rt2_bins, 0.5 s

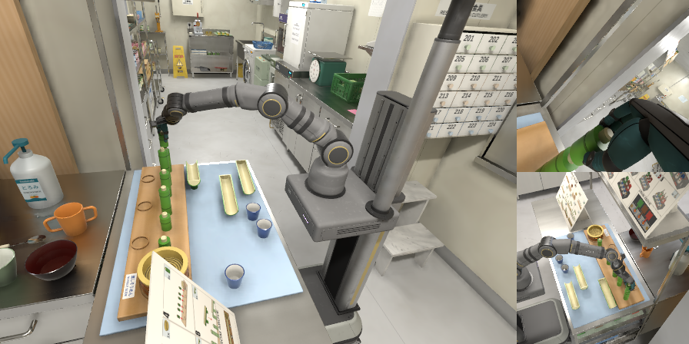R 623 -300 184, 9 -16 -98, 37 -91 18, 25, tips 12 17 104, 17 56 105, 3 54 105. Base. Camera 534 706 651, -25 -81 -54, -97 25 6

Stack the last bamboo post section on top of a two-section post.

0 128 129 122 128 128 128 220 128 128 128 128 128 128 128 128 128 128 128 128
